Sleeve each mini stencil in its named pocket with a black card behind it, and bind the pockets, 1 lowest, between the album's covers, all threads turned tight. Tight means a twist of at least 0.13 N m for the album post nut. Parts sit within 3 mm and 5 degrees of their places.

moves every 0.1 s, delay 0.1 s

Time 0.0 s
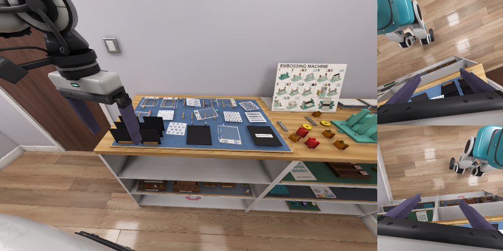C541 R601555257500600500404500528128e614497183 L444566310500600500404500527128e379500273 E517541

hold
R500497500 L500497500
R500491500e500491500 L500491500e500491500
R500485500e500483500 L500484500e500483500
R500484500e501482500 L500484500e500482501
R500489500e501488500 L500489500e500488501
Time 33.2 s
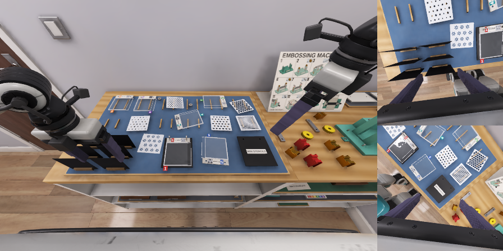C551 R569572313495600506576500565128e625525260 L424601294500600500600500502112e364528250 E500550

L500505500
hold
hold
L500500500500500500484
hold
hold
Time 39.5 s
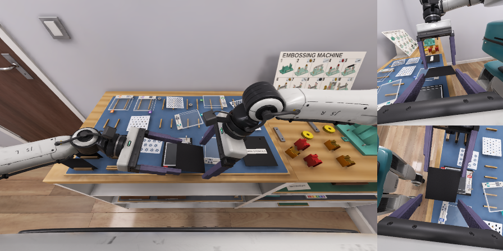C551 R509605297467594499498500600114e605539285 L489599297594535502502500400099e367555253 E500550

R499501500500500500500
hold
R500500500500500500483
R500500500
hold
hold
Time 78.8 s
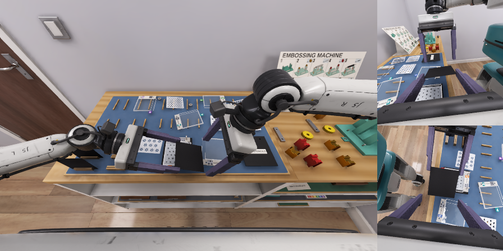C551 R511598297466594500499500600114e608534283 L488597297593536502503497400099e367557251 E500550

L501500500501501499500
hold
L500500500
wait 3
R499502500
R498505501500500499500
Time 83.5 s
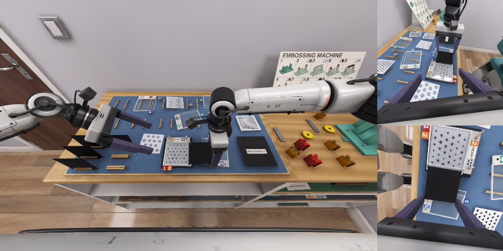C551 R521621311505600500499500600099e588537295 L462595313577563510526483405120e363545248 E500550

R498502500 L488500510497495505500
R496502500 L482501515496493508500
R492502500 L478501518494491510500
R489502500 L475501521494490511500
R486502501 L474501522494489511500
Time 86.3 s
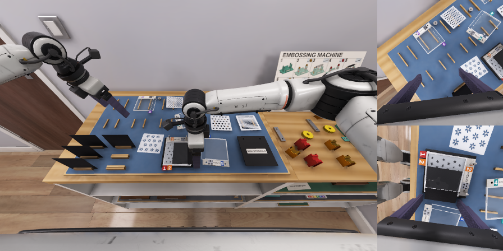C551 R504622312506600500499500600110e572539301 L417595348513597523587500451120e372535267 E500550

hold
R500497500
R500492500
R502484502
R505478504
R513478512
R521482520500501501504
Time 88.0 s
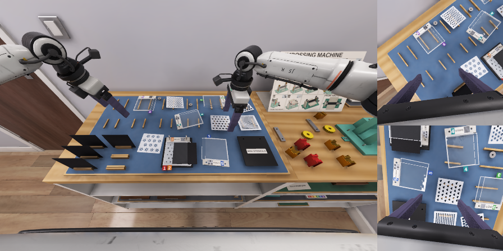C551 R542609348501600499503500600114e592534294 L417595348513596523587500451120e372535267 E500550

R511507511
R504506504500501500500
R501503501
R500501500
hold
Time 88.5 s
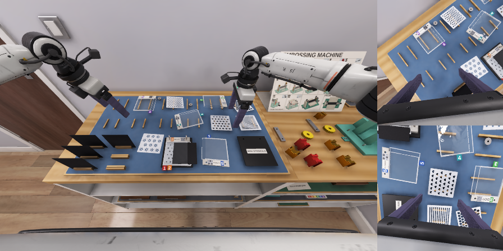C550 R548611354500600499505501600114e592536294 L417595348513597523587500451120e372535267 E500550

hold
hold
R500505500e500498500
R500510501501499500500
R499516501
R499521500
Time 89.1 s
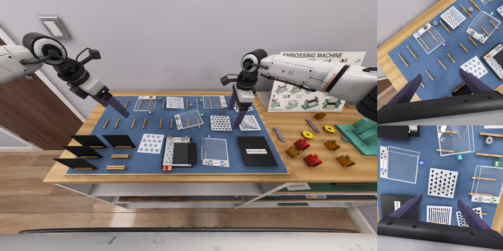C551 R548613354500600500504500600114e592537294 L417595348513596523587500451120e372535267 E500550

R499519500
R500515500
R500509501
R500505500
hold
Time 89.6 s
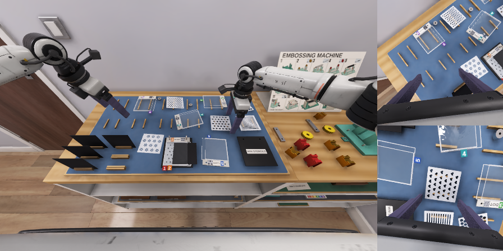C551 R548623355500600500504500600114e591541294 L417595348513597523587500451120e372536267 E500550

hold
hold
R500500500500499500482
hold
hold
hold
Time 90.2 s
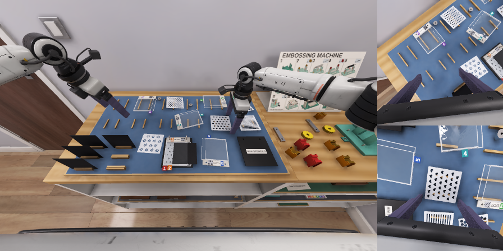C551 R548623355500600500503500600114e591541294 L417595348513596523587500451120e372536267 E500550

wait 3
R500500500500500500496
hold
hold
R500497500
R499494500
R494489496500500501500
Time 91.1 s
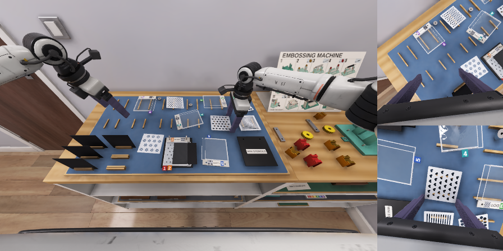C551 R548623355500600500503500600099e591541294 L417595348513597523587500451120e372536267 E500550

R487485491500500503500
R476484484500499505500
R466486477500498506500
R460489472500498507500
R458490471500498508500
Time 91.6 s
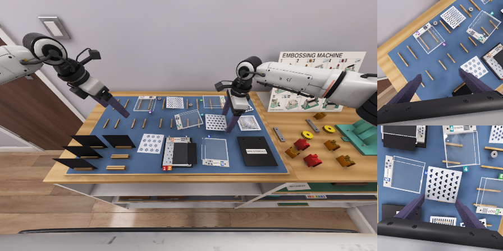C551 R540616349495600501502499600099e593538293 L417595348513597523587500451120e372536267 E500550

R459491472499498508500
R463492474499498507500
R472494481500498505500
R483496489500499504500
R491499494
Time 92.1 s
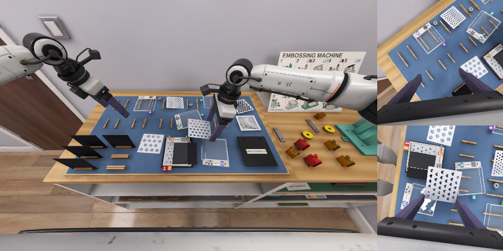C551 R518611333482598501498499600099e594538293 L417595348513597523587500451120e372536267 E500550

R497500497
R499500499
hold
hold
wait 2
R502499494500500497500
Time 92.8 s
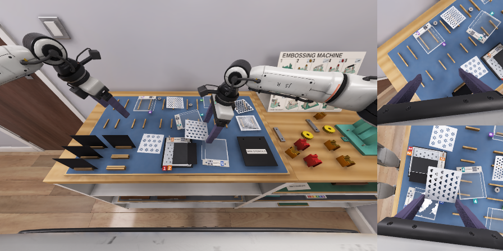C551 R515611332480598500498499600099e593539293 L417595348513597523587500451120e372536267 E500550

R505499485500500494500
R509499474500499490500e499487501 Le499500500
R513500466500499486500
R513506466500500486500
R511514471500500488500
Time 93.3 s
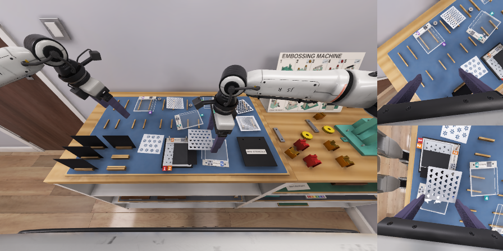C550 R520611319497600501497499600099e593535294 L417596348513596523587500451120e372536267 E500550

R507520481499500492500
R503522490499500496500
R501516496
R501508499
R500503500
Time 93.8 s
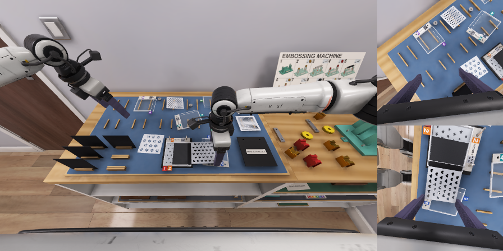C551 R523620312507600501497499600099e589537295 L417596348513597523587500451120e372536267 E500550

R500501500
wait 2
R499500501
R498501501
R496502500
R493502500
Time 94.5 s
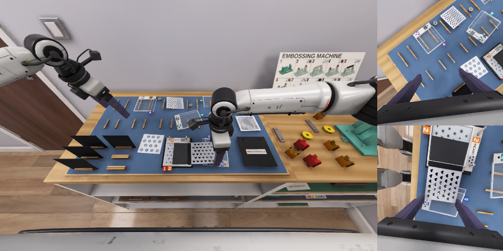C551 R522621312507600501497500600099e589538295 L417596348513597523587500451120e372536267 E500550

R491502500
R490501500
R488501500
R486501500
R485501500
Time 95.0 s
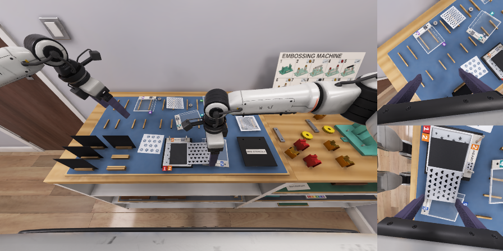C551 R517622312507600501497499600099e585539297 L417596348513597523587500451120e372536267 E500550

R484501500
R484501500
R484501499
R484501500
R485501500
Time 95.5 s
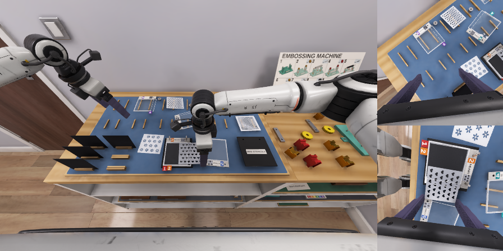C551 R509623312507600501497499600099e577540300 L417596348513597523587500451120e372536267 E500550

R488501500
R493500500
R497500500
R499500500
hold
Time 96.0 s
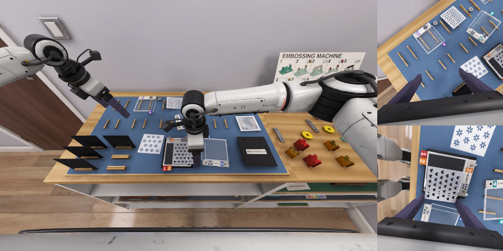C551 R503623312507600501497499600099e571540301 L417596348513597523587500451120e372536267 E500550

hold
R500500500500500500513
hold
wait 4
R501499500
R501497500
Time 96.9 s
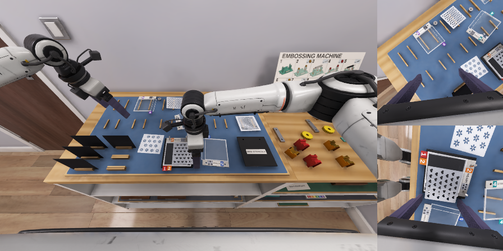C551 R503623312507600501497499600112e571540301 L417596348513597523587500451120e372536267 E500550

R503496500500501502500
R507495499500502504500
R511497499500502504500
R513500499500501504500
R512504499499501503460
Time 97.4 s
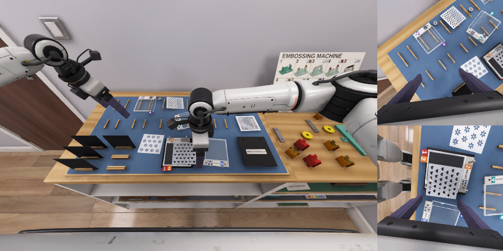C551 R506621312503600501499499600112e577540299 L417596348513596523587500451120e372536267 E500550

R510506499499500501460
R507507500500500500460
R504507500
R503505500
R501503500500500500476
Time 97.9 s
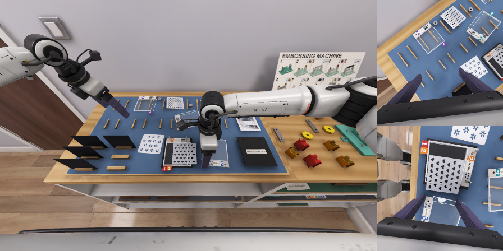C551 R511624311500600500500500600092e583542297 L417596348513596523587500451120e372536267 E500550

R500502500
hold
hold
hold
hold
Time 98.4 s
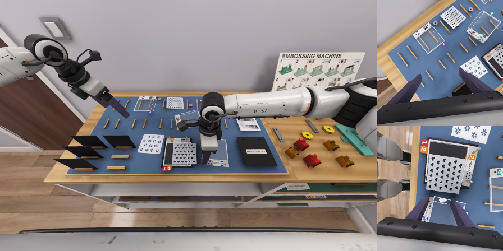C550 R511625311500600500500500600068e584542297 L417596348513596523587500451120e372536267 E500550

hold
R500500501
R499499501
R496497501
R492495500
R490496500e490495504
R488498500
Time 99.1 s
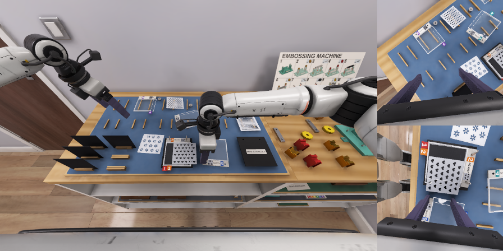C550 R510623311500600500500500600068e582541298 L417596348513597523587500451120e372536267 E500550

R488499500
R487499500
R488500500
R488500500
R490500500
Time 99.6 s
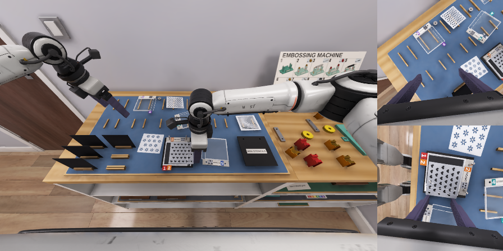C550 R503622311500600500500500600068e576540300 L417595348513596523587500451120e372536267 E500550

R491500500
R494500500
R496500500
hold
hold
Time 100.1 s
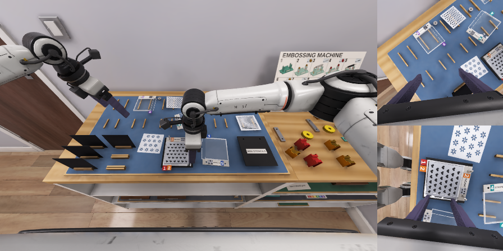C551 R499622311500600500500500600068e572540301 L417595348513597523587500451120e372536267 E500550

hold
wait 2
R500497500 L505502502500502501494
R501493501 L511503504500505502500
R502485502 L518506507499509503500
R503479504 L524508510499513503500
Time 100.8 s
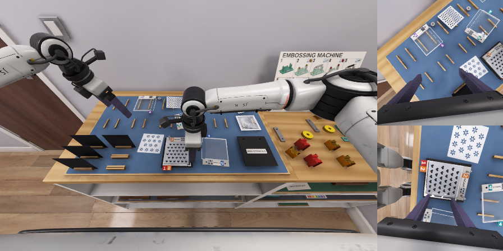C551 R499620312500600500500500600068e572539301 L420596349512597522585501447117e373536269 E500550

R508479512500500501500 L529509512499515504500
R513483523500499502540 L530509512499516504500
R520490534499499503540 L531509512499516504500
R524496542499500503540 L530509512498516504500
R526499545500500504540 L530509512498516503500
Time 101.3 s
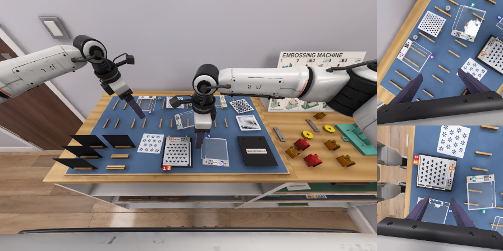C550 R506611324496600500499500600068e578535299 L436601355511598515565505424114e385537282 E500550

R527500545501500504540 L531509512499516503500
R527500545501500504540 L531509511499517503500
R527500546500499504521 L530509512499517503500
R527500546500499503500 L530509512498516502500
R526500545501500503500 L530509512498516502500
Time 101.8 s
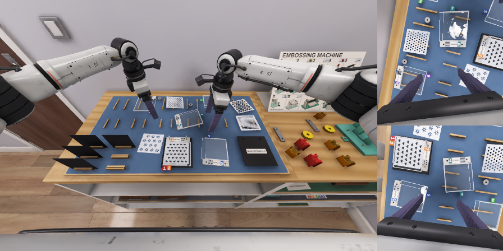C550 R521611349489599499498501600108e583538298 L453606362509599508537505407114e403539293 E500550

R525499543501500503500 L529509511499515502500
R524499540501500503500 L527508510499514502500
R517499530501499502500 L520506508499511501500
R510500520501499501500 L512504506500507501500
R504500510 L505502503500503500500
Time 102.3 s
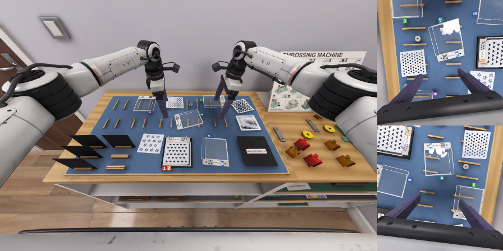C551 R532610369483598499497501600125e573540300 L466610367507600503513502401114e424540300 E500550

R501500503 L502500501
hold
hold
hold
B502500500
B505500500
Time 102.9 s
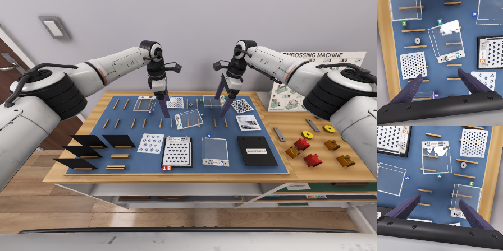C551 R533610371483599499497500600125e571540301 L468610368508600503511502401114e427541300 E500550

B506500500
B506500500
hold
hold
hold
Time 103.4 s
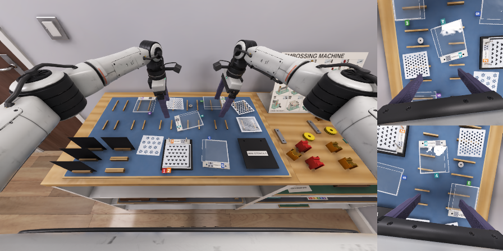C551 R533610371483599500497500600125e571540301 L468610368508600503511502401114e427541300 E500550

hold
hold
hold
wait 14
R501500503501503500460 L497499497500497500497
R502500506502506500460 L494497493499494500500
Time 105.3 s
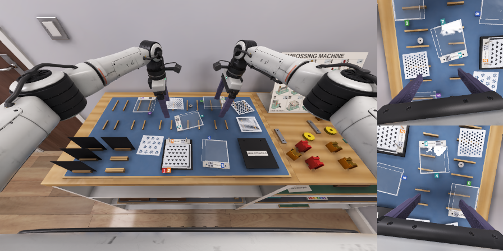C551 R533610371483599500498500600125e571540301 L467610368508600503512502401114e427541300 E500550

R503500511504510501460 L488494487499490500500
R505500515505514501500 L484493482499486500500
R506501517506516501500 L482492480498483500500
R505501518507516502460 L482491479498482501500
R506500518507517503460 L481491479498483501500
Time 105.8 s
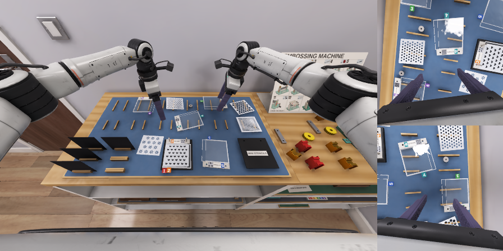C550 R535610379483598512522491597085e574540300 L460607359506600503536500407111e413539297 E500550

R506500518507517503460 L481492478498483500500
R506500518507517504460 L481491478498482500500
R506500519507517504460 L481491479498482501500
R506500519507516505460 L481491479498482501500
R506500518507516506460 L481492479498482500500
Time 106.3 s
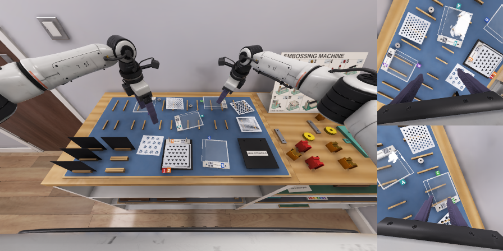C550 R538611389483594530552482583045e578541299 L449602347504600502565499424111e397537291 E500550

R506499518507516506460 L481492478498482500500
R505499518507516506476 L481491478498483501500
R506499518507515507500 L481491479498483501500
R507500518507515508500 L481491479499482501500
R507500518507515508500 L481492479499482501500
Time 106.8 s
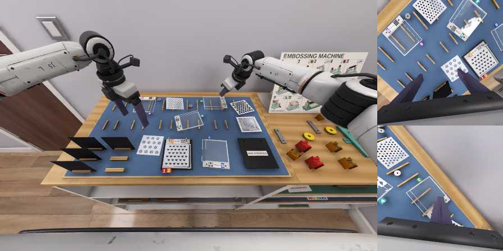C551 R542610399483587547577482561000e581543298 L439597335503600501587498451111e385535282 E500550

R505499518507515508500 L481492479499482501500
R505498519507515509500 L481491478498482501500
R506499518507514509500 L481491478498483501500
R506500517507513509500 L481492479499483501500
R506500517507513510500 L482494480499484501500
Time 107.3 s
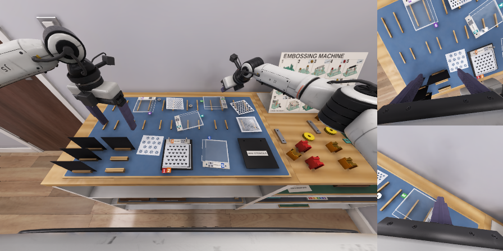C551 R545610408485578561592489537000e582546298 L429593324501600501598499480111e375533272 E500550

R505502515506511509500 L486498484499487500500
R504505511505508507500 L490502489499491500500
R502506507503505504500 L495505494500495500500
R501505503 L498506498500498501500
R500503501 L500505500
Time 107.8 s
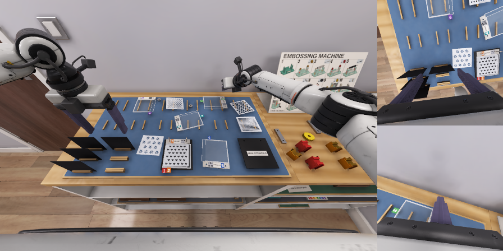C551 R547612415486570570598500519000e580550297 L423592317500600501600500502111e370534264 E500550

hold
hold
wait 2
R500504500 L501504499
R500509500 L502509498500500499500
R500514499 L503514498
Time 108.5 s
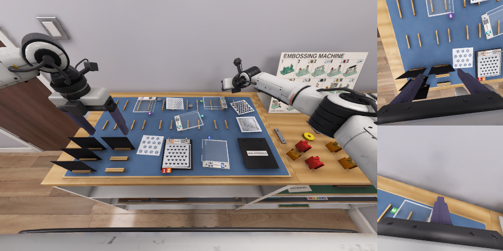C550 R547613415486570570598500520000e579551298 L423594317500600500600500502111e370534264 E500550

R500517499 L503517498
R501516497 L503516498
R501511494 L501513499
R502506489 L500508500e500499501
R504503486 L500505500500500500484
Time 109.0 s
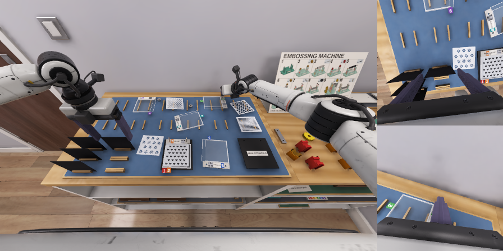C551 R547621413486570570598500520000e579554297 L424602316500600500600500502111e370537264 E500550

R505500484
R505500484500500500500
R504500483
R503500483500500500500
R502500483 L500500500500500500495
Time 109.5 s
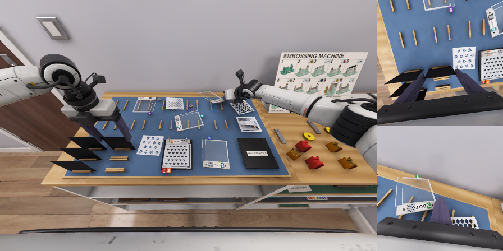C551 R550621404486569571598500519000e591553292 L424603316500600500600500502099e370536264 E500550

R501501483e515496492
R500500484
R500500486
R500500489
R499500493
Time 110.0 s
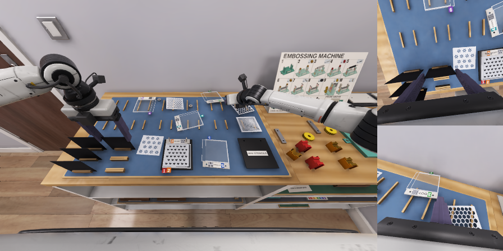C550 R550621395486569571598500519000e599552288 L424603316501600500600499502099e370536264 E500550

R499501497
hold
hold
hold
R500497499
R500494498
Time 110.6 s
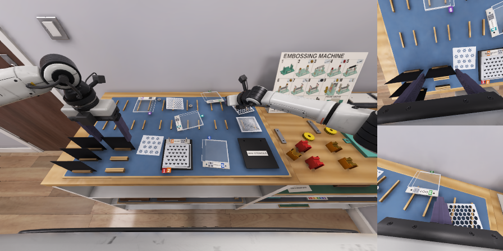C551 R550621394486569571598500519000e600552287 L424603316500600500600500502099e370536264 E500550

R499489498498500500500
R496486499496500499540
R488486503492500499540
R481489506487500499540
R475491507484500498540
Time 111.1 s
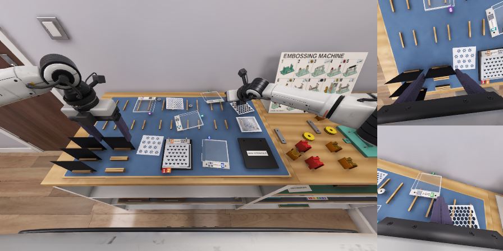C550 R548616394487574566598500519010e598548289 L424603316500600500600500502099e370536264 E500550

R474494507484500498540
R476497506486500498540
R481501503488500498540
R489503502493500499533
R496504501497500500500
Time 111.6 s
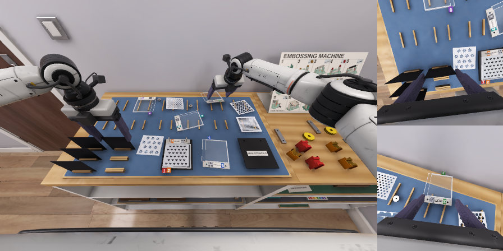C551 R535613397490590543598502519109e573544300 L424603316500600500600500502099e370536264 E500550

R500503501
R500501501500500500500
hold
hold
R500500500
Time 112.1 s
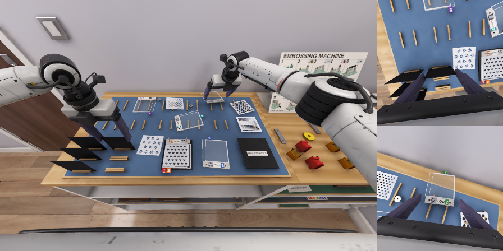C551 R534614397490591540598503520122e569544301 L424603316500600500600500502099e370536264 E500550

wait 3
R500503500
R500507500
R500511500
R500513500
R500512500
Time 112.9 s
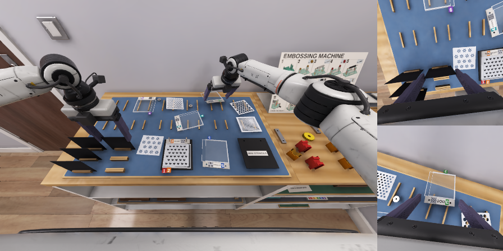C551 R534617397490591540598503519122e568546301 L424603316500600500600500502099e370536264 E500550

R500509500
R500506500
R500504500
hold
hold
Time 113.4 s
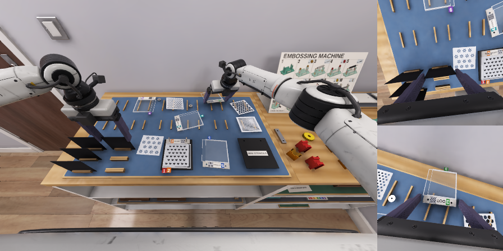C551 R534622397490591540598503520122e567548301 L424603316500600500600500502099e370536264 E500550

R500500500500500500481
hold
hold
hold
R500500500500500500495
hold
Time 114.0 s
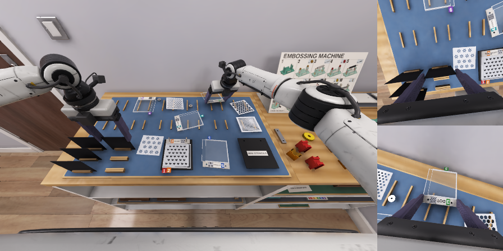C551 R534622397490591540598503520106e567548301 L424603316500600500600500502099e370536264 E500550

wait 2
R500498499
R500495497
R500489493
R500485489
R501485482501500500500
R502488474501500500500
